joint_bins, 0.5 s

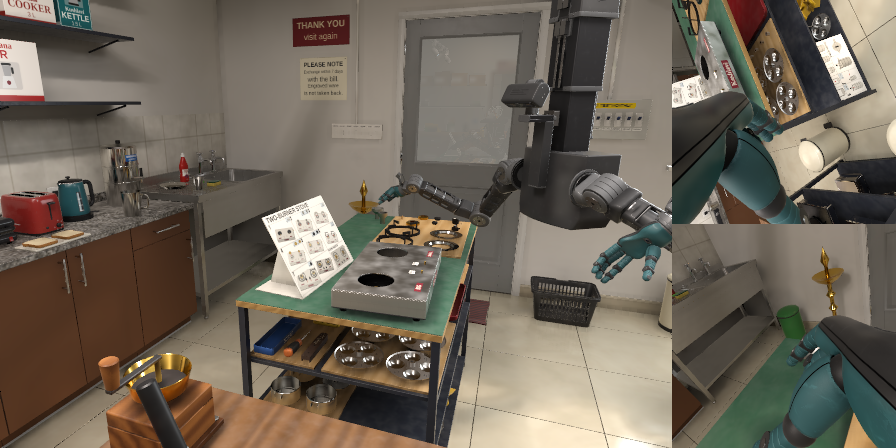R joints -8 39 38 103 2 -69 104, 445 -757 1001, 74 -26 -62, -33 -94 0, 59, tips 15 -4 124, 15 97 125, 6 44 75, -10 40 66. L joints 143 123 -105 103 -80 95 56, 346 642 1105, 71 29 -64, -3 92 38, 96, tips 15 12 123, 21 -106 124, 4 -106 125, -13 -107 122. Torso joints 338. Base. Camera 1228 1433 1496, -23 -94 -26, -97 24 0

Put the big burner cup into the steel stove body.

114 127 166 106 126 140 124 157 128 128 128 128 128 128 128 128 128 128 128 128 128 128 128 128 128 128 128 255 128 128 128 128 128 128 128 128 128 128 128 128 127 128 128 128
